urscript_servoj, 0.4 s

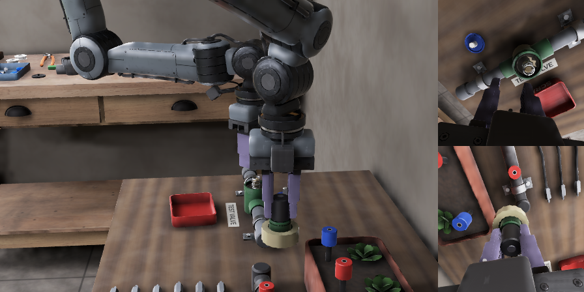R joints 71 44 -101 95 -67 -15 -125, 443 -248 149, 0 0 -100, -99 10 0, 27. L joints 6 -2 -28 91 10 -97 -23, 429 65 111, 0 1 -100, -65 -76 0, 32. Torso joints 648. Base. Camera 323 -1072 555, 3 94 -34, 100 -4 -2
servoj([1.2447, 0.7639, -1.7696, 1.6562, -1.1612, -0.2624, -2.1768]) # right
rq_move(182) # right
servoj([0.1089, -0.0279, -0.4890, 1.5805, 0.1730, -1.6991, -0.3958]) # left
rq_move(167) # left
set_torso([0.648])
set_base([0.000, 0.000, 0.0000])

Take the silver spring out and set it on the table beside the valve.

servoj([1.2450, 0.7771, -1.7694, 1.6549, -1.1576, -0.2604, -2.1852]) # right
rq_move(209) # right
servoj([0.1484, -0.0709, -0.5313, 1.5107, 0.1465, -1.6725, -0.4056]) # left
